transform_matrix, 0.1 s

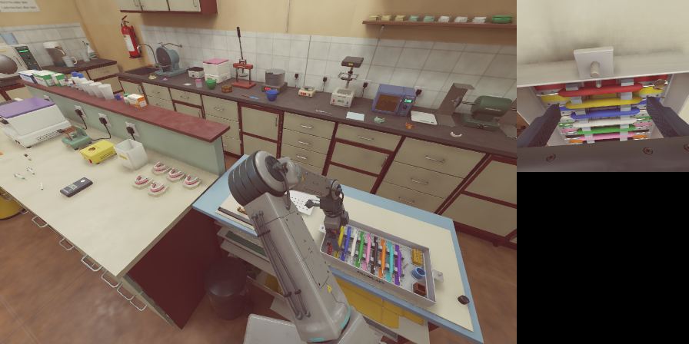R 488 -64 49, -13 -39 -91, 95 -31 0, 110. Base. Camera 7 165 725, 75 14 -64, 18 -98 0
matrix: 0.280 0.951 -0.128 0.488 0.866 -0.308 -0.395 -0.064 -0.415 0.000 -0.910 0.049; gripper: 0.110
base: 0.000 0.000 0.000

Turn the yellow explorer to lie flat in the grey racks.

matrix: 0.272 0.954 -0.125 0.487 0.864 -0.299 -0.405 -0.064 -0.424 0.002 -0.905 0.047
